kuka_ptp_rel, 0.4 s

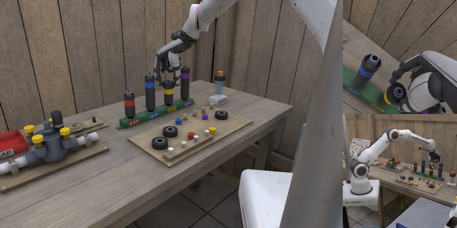R joints -27 45 68 16 42 -55, 723 425 917, 0 0 -100, 60 80 0, 13, tips -4 42 177, 46 90 178, 9 63 99, -14 58 88, -31 58 79. Torso joints 488. Base. Camera -270 280 1218, 90 12 -41, 13 -99 1

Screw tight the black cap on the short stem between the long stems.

PTP_REL {A1 -0.03, A2 0.01, A3 0.02, A4 0.01, A5 -0.05, A6 0.02}
GRIP(5.0)
SET_thumb({thumb_x 11.1, thumb_y -4.1, thumb_z -2.2})
SET_index({index_x -11.0, index_y 5.3, index_z 0.1})
